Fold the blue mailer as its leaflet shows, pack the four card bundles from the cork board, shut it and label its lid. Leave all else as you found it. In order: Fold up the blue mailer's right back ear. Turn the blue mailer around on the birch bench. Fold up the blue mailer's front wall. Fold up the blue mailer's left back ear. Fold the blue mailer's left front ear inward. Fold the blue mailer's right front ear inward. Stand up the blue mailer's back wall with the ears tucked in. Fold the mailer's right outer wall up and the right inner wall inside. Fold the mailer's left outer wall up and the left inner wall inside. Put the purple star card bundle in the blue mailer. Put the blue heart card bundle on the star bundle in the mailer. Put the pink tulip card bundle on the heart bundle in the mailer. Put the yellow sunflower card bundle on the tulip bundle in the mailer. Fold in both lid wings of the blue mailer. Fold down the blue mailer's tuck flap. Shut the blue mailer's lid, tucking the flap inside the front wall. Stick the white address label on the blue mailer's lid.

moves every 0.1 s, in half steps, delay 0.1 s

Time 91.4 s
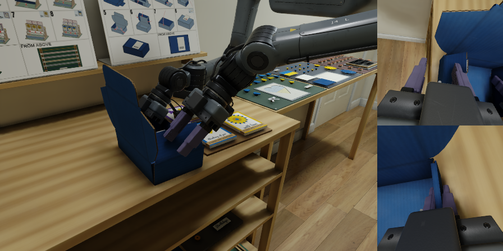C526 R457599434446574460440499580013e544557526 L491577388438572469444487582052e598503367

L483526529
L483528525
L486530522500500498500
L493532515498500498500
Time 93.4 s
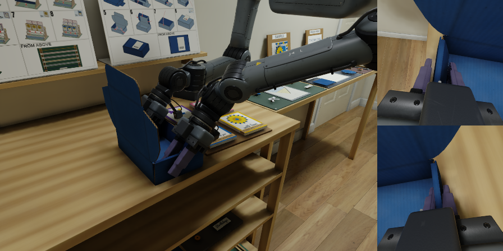C526 R457599434446574459439500579013e544557526 L487598393445573460440499580028e586513379

L506500491496498497490e496494501
L506504491496498497490
L503504494496498499490
L505504497496500497491
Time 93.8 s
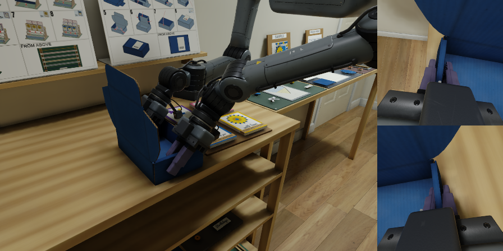C526 R457599434446574459439500580013e544557526 L488597393445573460440498580018e586512378

L504504499496500497492
L502504498498498498492
L502504500498500498493
L502504502498500500493
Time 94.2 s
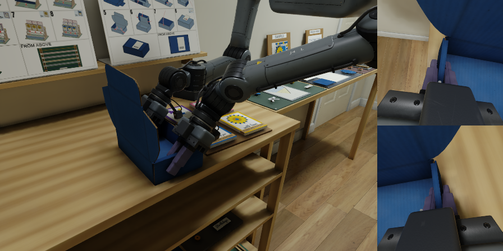C526 R457599434446574459440499580013e544557526 L488597392445573459440499580013e586512378

L502504502498500500493
L502504502500500500494
R501518504499500506505 L502504502498500498505
R501518506501500506500 L502508500493500495500
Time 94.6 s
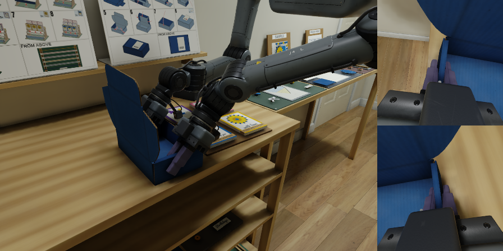C526 R457599434446574459440499580013e544557526 L488597392446573459440500580013e586512379

R499520508503500509500 L504512499489500492500
R499522508506500511500 L504522499
R499528508506500511500 L504532499
R499534508 L504538501496498497505
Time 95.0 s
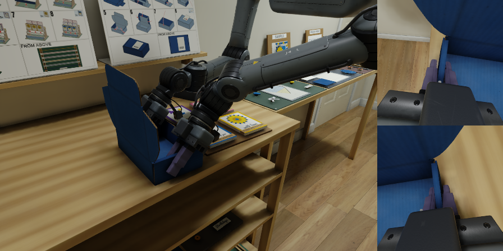C526 R456599434444573461439496579014e543557526 L488598392447573456440505580015e585513380

R499538508 L506540501
R501540508503502507505
R501540506503502507510 L504534501494500499510
R501538506501502506506 L504534501494500501506
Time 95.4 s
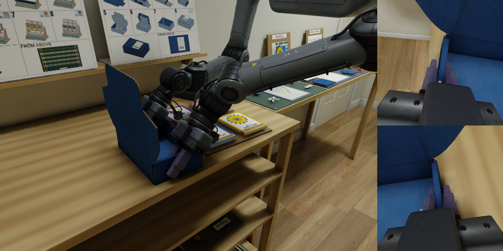C526 R456599434444573462439494579021e543557527 L488599392449574457440505580021e585514381

hold
L504530501493498503500
hold
hold
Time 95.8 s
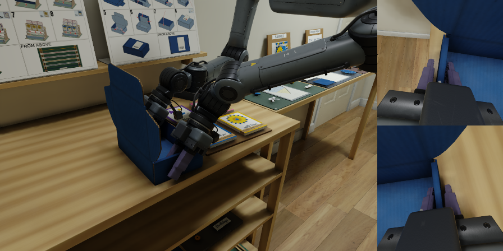C526 R456599435444574463439493579021e542557526 L488600392450576457440506580024e585514381

hold
hold
R502516502491502504521 L500510502498498510521e496492497
R502498500486502499500 L500492502503498515500e505486485
R502484500 L500480502502498513500e507484483
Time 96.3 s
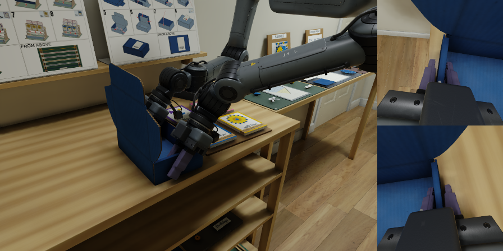C526 R456599435445575463439495579021e543557526 L488600392450576459440504580021e585514381

R502476500491500504500 L500472502
R498480500 L496478501
hold
hold
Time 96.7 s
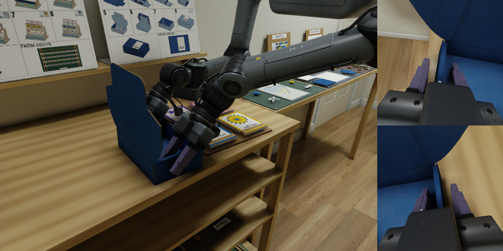C526 R457595435445572459439500580042e544558527 L488595392446574459439500580042e586512378

hold
hold
hold
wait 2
L498504500
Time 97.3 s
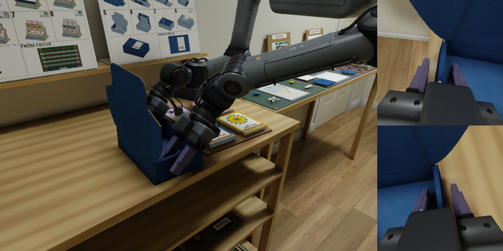C526 R457595435444572458439499580042e545558527 L488595392446573459439500580042e586511378

hold
hold
hold
R498498498 L500498500
R498488500e498484500 L500488500e500486500
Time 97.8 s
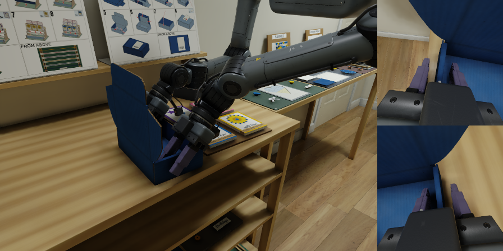C526 R457595435444572458439499580042e545558527 L488595392446573459439500580042e586512378

R500474500e498470500 L500474500e500470500
R500462500e500462500 L500462500e500462500
R500454500e498460500 L500454500e503460496
R500452500e498460500 L500454500e502458498
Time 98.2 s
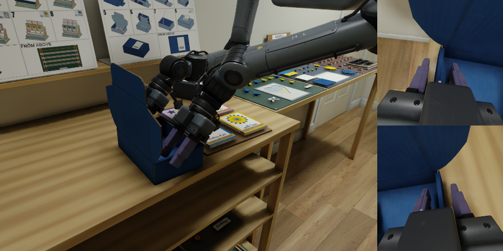C526 R457588435444572458439500580042e544552527 L488588392446573459439500580042e586506378

R500458500e498460500 L500460500e500460500
R500460500e500460498 L500460500e502460500
R500460500e500460498 L500460500e502460500
R500462500e500460500 L500462498e500460500
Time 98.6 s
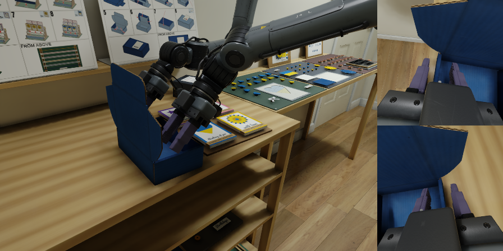C526 R457578435444572458439499580042e544543527 L488578392446573459439500580042e586497378

R500462500e500460500 L500462500e500460500
R502462500e500460500 L500460500e500460500
R500462500e500460500 L500460500e500460500
R500462500e500460500 L500462500e500460500
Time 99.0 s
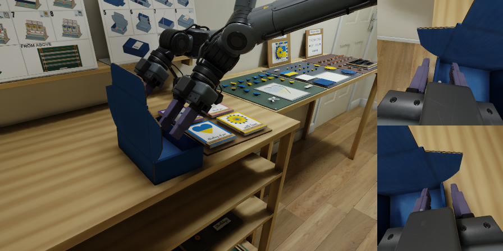C526 R457569435444572458439499580042e544534527 L488569392446573459439500580042e586488378

R500468500e500460498 L500468500e498462502
R500480500e500466498 L500480500e497468504
hold
hold
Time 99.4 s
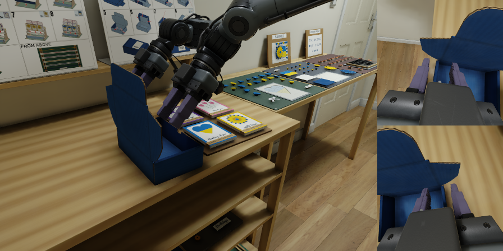C526 R457563434444572458439499580042e544526527 L488563392446573459439500579042e586480378

hold
hold
hold
R512514545508500489500 L515514541506500489540
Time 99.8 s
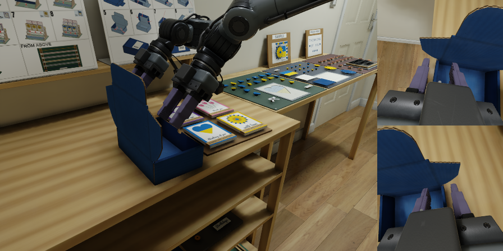C526 R457564435445572458439499580042e544525527 L488564392446573459439500580042e586480378

R526528590516500478500 L532528583512498478540
R531534611520500477500 L540534605513496474540e484552554
R530534605518500477500 L539532598513496472540e478548563
R529532601519500475500 L536528594513496472536e477546569
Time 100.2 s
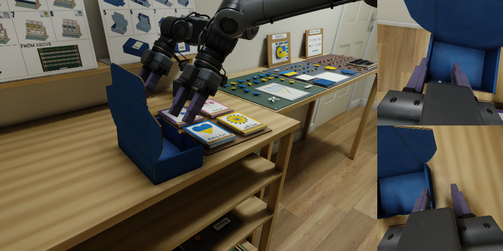C526 R462570453456584467439499580042e550526534 L495569410459584465439503579055e584487386

R530532603519500475500 L540530597513498472500e476542575
R530532605519502475500 L539530598513498472500e474536579
R530534603519502475500 L540532597513496474500e473528581
R527538600516500478500 L536538594512496478500
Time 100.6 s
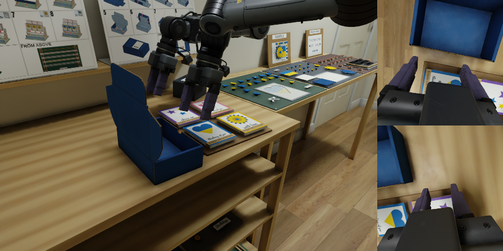C526 R469577476473594480440500580042e560526536 L504576431479594473438508578084e579497402

R525546596513500484500 L531544589509498481500
R521558587508500489500 L526556582
R517562574 L518560570501500496500
R511540543 L509540540
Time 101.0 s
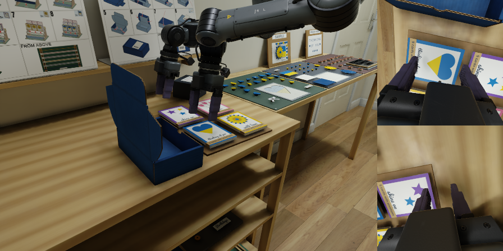C526 R474588497484598487440500580042e567525535 L510587450490597478438511578084e576501418

R502514513
R496500497
R500498498502500500500 L500498498
hold
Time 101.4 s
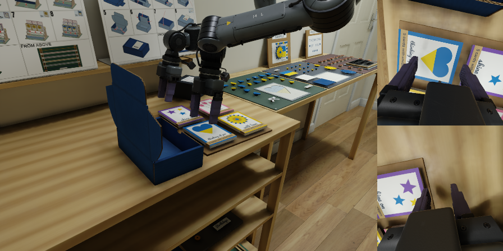C526 R475592500483598487440500580042e569524535 L511590453490597478438511578084e575502422

hold
hold
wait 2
R498498498
hold
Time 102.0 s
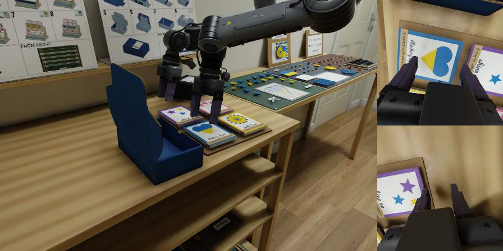C526 R475591500483598488440499580042e569524536 L511590453490597478438511578084e575502422

hold
L500498500
hold
R500508502 L500506500
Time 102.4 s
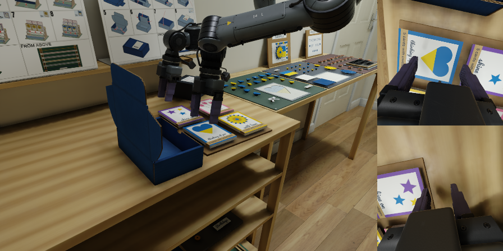C526 R475591500483598488440499580042e569524536 L511590453490597478438511578084e575502422

R500524502 L500520500502498500500
R500532502 L500530500
R500532500498500500500 L500532500
R503524496 L497524506
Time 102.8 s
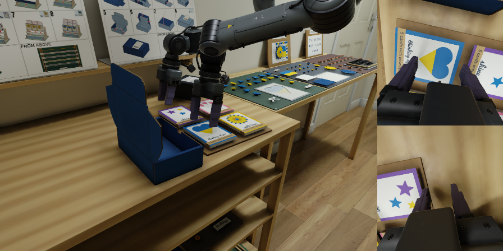C526 R475596500483598488440500580042e568524536 L511594453490597479438511577084e576503422

R510512488 L494510511
R510502488 L492502511
R505500493
L497500504500500500500
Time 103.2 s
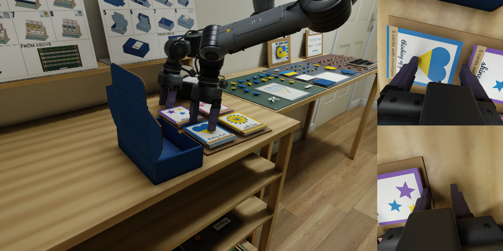C526 R476599499483598488440500580041e568524537 L510597455490597479438511578083e575502425

hold
hold
R503492494 L498492502
R503482494 L498482502
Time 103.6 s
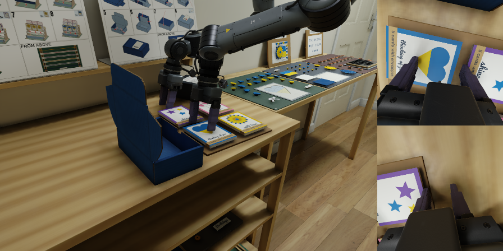C526 R476599499483598488440500580041e568524537 L510597455491597478438511578083e574502425

R502458490 L496458499e497494485
R500438480 L494436489e496490477
R491436448 L485432457
R486444418 L479444425
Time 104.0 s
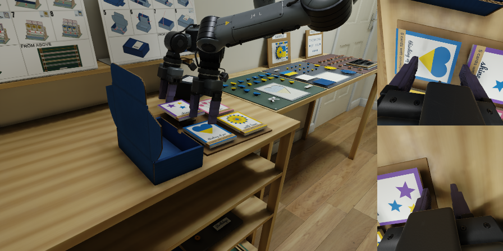C526 R476590497483598488440500580041e569524537 L510589453491597478438512578083e574501422

R483464401 L476464406
R482484395 L475484402
R481496393 L475494402
R481498393 L475496400
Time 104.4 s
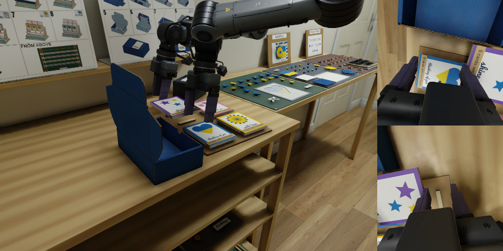C526 R472583478483598488440499580041e557526535 L506581434491597478438512578083e575498411

R481498393 L473496400
R483498393 L473498400e497470461
R481498393 L473498400e494468464
R482498397 L475496404502502502500
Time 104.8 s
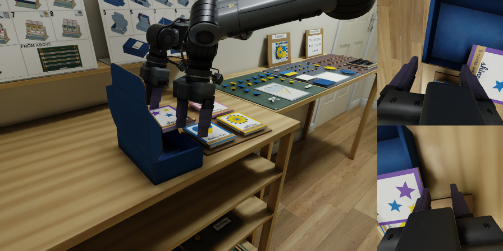C526 R467583456483598488440500580041e542525525 L501581412491597478438512578083e575493402

R488502419 L481502427
R493506446 L486506453
R499504473 L493506481
hold
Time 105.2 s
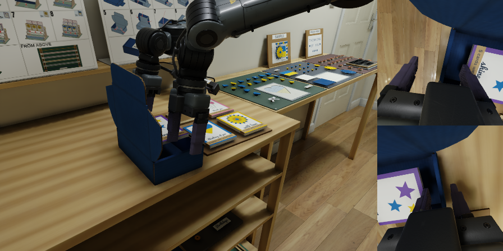C526 R463584439483598488440500580041e533521513 L497582395491597479439511578083e573488398

L495498503
hold
R503504496 L495502503
R503532496 L495530503
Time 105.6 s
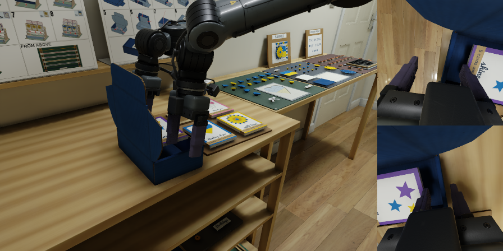C526 R463584438483598488440500580041e532521512 L497583394491597478439511578083e573488398

R503560496500500500500 L497560506
R505572497 L497572508
R503570496 L495570505
R503550496 L493548505
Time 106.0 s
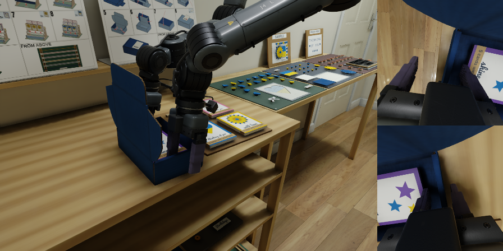C526 R463597438483598488440499580041e531520510 L497595394491597478439512578083e570490406

R503526496 L497526504
R498508500 L501508496
R495500505 L503500492
L505500493
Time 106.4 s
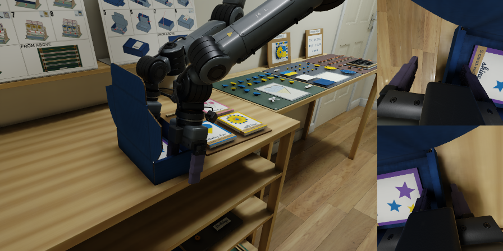C526 R463602438483598488440499580042e530519508 L497600393490597479439511578084e567491414

R497500504
hold
hold
R500462500 L500462500
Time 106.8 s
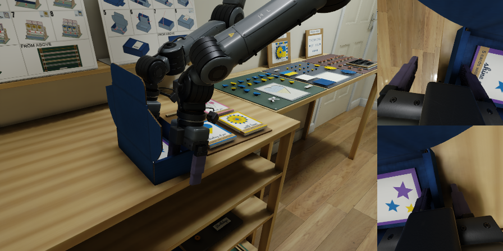C526 R462602439483598488440500580042e530519509 L497601393490597479439511578084e568491412

R500422500 L500424500500500500460
R506412503 L508410499500500500460
R518416515 L520416516502500500460
R540440536 L540440538504500503500
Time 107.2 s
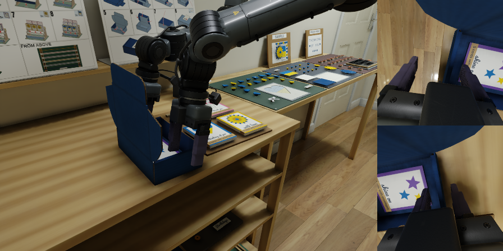C526 R463586440483598487440500580042e533521513 L499585393489597479439510578082e574490399

R565476554 L560476560506500503467e560524462
R583500568 L576502575508502503500e564532473
R585502570 L578508577507502505500
R582508565 L574512572507500505500
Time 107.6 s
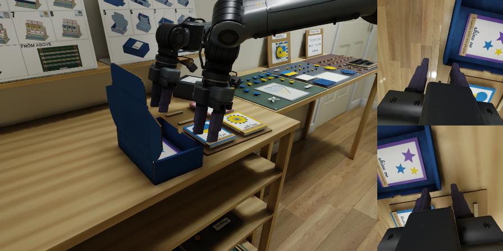C526 R478581452483598488440500580042e543525526 L512580407486598483439505579044e587494390

R580520563 L573522570508500503500
R575540558 L570540565
R566558552 L565558556502500500500e542526505
R545550534 L546550537
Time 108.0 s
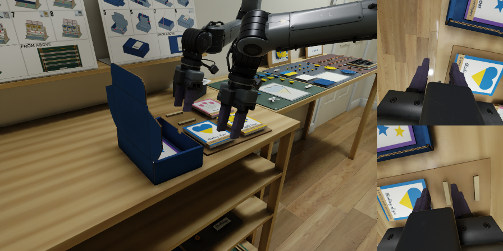C526 R495587465483598488440500580042e556525544 L528587422484598487439500579042e601503389

R520522514 L520522514
R500502500
L496500497
hold
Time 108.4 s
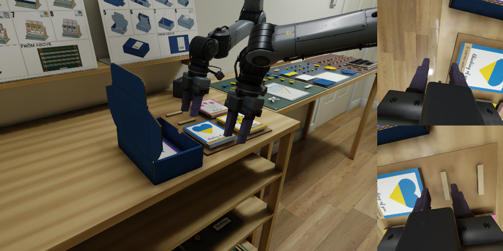C526 R499592468483598488440500580042e560524549 L532592425483598487439500579042e604505389

hold
R500514500 L500512500
R500526500498498500500 L500526502500502500500
R500530500 L502532502
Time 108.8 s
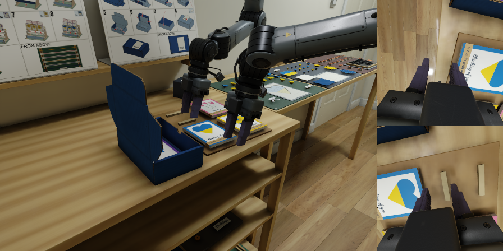C526 R499594468483598488440500580042e560524548 L532594425484598487439500579042e604505390

R500528498500500500500 L498528502
R506518491 L492518509
R511506486 L489506516
R508500491 L492500513
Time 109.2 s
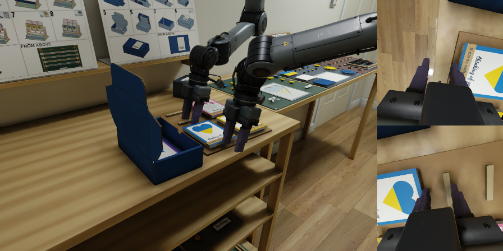C526 R500599467483598487439500579042e560525546 L531599426484598488440500580042e603506391

hold
hold
R505494495 L497492504
R503482494 L497482504
R499460494 L494460501
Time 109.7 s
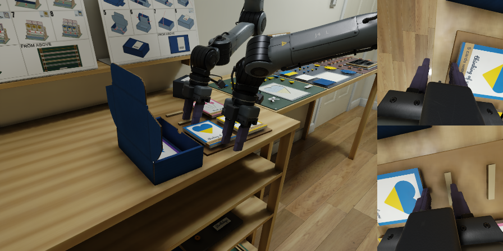C526 R501598467483598488440500580041e559525547 L531598427484598487440501580041e602506392

R492442488 L484440497e494490491
R471436470 L463436479e475480490
R446442452 L438442458
R432460439 L424460446
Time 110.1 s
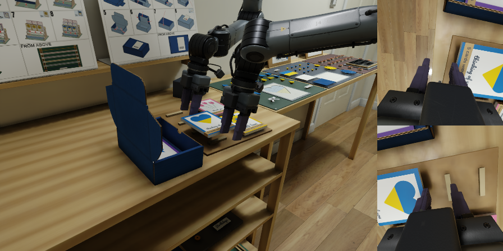C526 R497588465483598488440499580041e556525546 L528588425484598487440501580041e601504391

R426482436 L420480445
R426494436 L420492445
R426496436 L417494442
R425496434 L417496442e439462513
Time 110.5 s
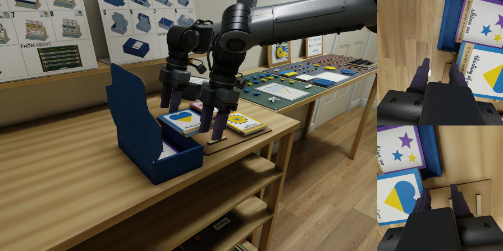C526 R481583452483598488440500580041e546526530 L512583412484598487440501580041e590498391

R428498436 L420496445e438460519
R444502449 L436500458
R466506465 L456504476
R487506483 L479504492
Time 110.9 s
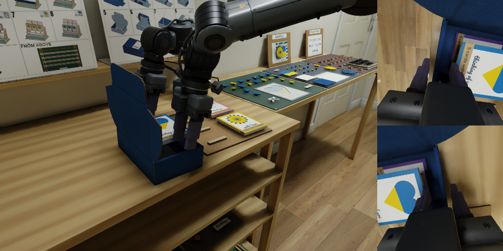C526 R465583439483598488440500580041e534522514 L496583399484598487440501580041e577491396

L490500500
hold
hold
R503526494 L495524505
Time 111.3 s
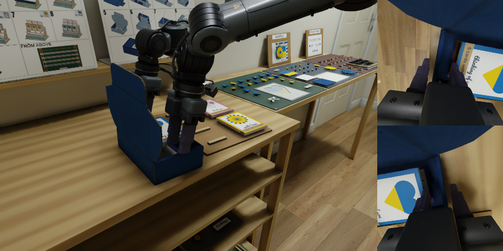C526 R463584438483598488440500580041e532521512 L494584398484598487440501580041e575489398

R503554494 L495552505
R505564497 L497564508
R505560497 L495560505
R505544495 L493542505
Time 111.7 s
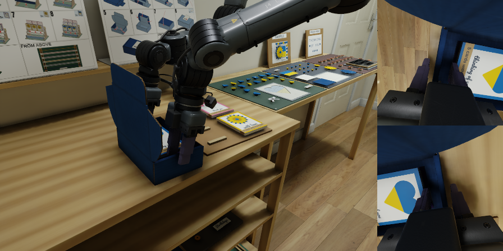C526 R463593438483598488440499580041e532520510 L494593398485598487440501580041e572491404

R503524496 L495522503
R498508502 L498508498
R495500505 L503500494
R497500508 L505500495
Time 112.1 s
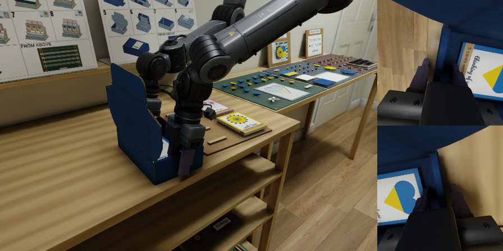C526 R463600438483598487439500580042e531520509 L494600397484598487440500580042e569492411

L503500496
hold
R498500500500502500500 L500500498
hold
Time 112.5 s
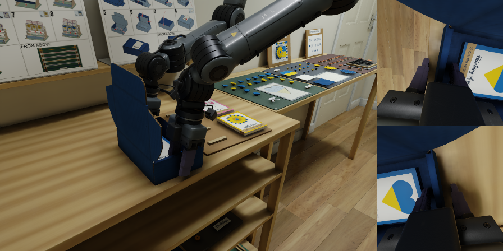C526 R462600439483598487439500579042e531520509 L494600397484598488440500580042e570492409

R500492498 L500494500
R500458500 L500460500e518490456
R500424500 L500424498e527482430
R500440500 L501438496e527494452
